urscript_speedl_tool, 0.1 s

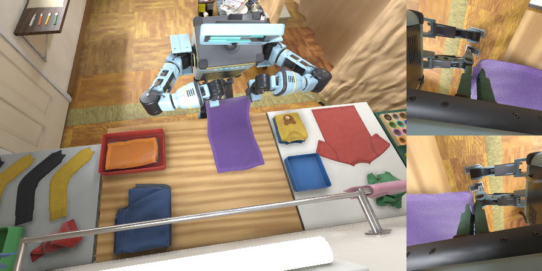R 62 913 657, -6 94 34, -18 -34 92, 4. L 288 916 703, -7 94 34, 18 35 -92, 11. Base. Camera 1835, 2 90 43, 100 -2 0

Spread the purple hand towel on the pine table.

speedl(in_tool([0.023, -0.045, 0.009, 0.21, 0.03, 0.02]), a=5) # right
rq_move(255) # right
speedl(in_tool([-0.009, 0.053, 0.006, -0.17, -0.03, 0.01]), a=5) # left
rq_move(242) # left
set_base([0.000, 0.000, 0.00])
